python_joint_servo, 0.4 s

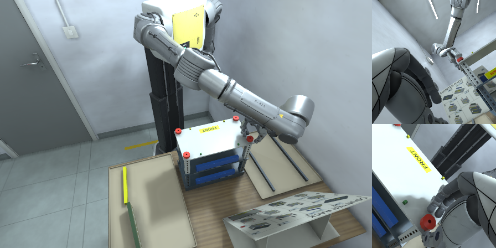R joints 86 36 -105 45 -47 102 27, 647 -192 280, 0 2 -100, -99 15 0, 33, tips 15 26 134, 25 75 135, 7 75 135, -11 44 71. L joints -26 30 -44 123 28 21 -25, 370 81 163, 75 -52 -42, -34 24 -91, 19, tips 12 -8 134, 22 -42 120, 5 -43 116, -11 -41 115. Torso joints 931. Base. Camera 825 -733 871, -50 50 -71, 72 70 -2
right.servo_j([1.496, 0.637, -1.829, 0.783, -0.816, 1.772, 0.463])
right.gripper.move(0.033)
right.move_thumb(0.015, 0.026, 0.134)
right.move_index(0.025, 0.075, 0.135)
right.move_middle(0.007, 0.075, 0.135)
right.move_ring(-0.011, 0.044, 0.071)
left.servo_j([-0.460, 0.530, -0.769, 2.149, 0.484, 0.367, -0.444])
left.gripper.move(0.019)
left.move_thumb(0.012, -0.008, 0.134)
left.move_index(0.022, -0.042, 0.120)
left.move_middle(0.005, -0.043, 0.116)
left.move_ring(-0.011, -0.041, 0.115)
torso.move(0.931)
base.move(0.000, 0.000, 0.000)

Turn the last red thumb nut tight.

right.servo_j([1.617, 0.564, -1.936, 0.922, -1.149, 1.786, -0.147])
left.servo_j([-0.457, 0.531, -0.772, 2.141, 0.485, 0.376, -0.443])
left.move_thumb(0.011, -0.008, 0.134)
left.move_index(0.021, -0.042, 0.120)
torso.move(0.934)
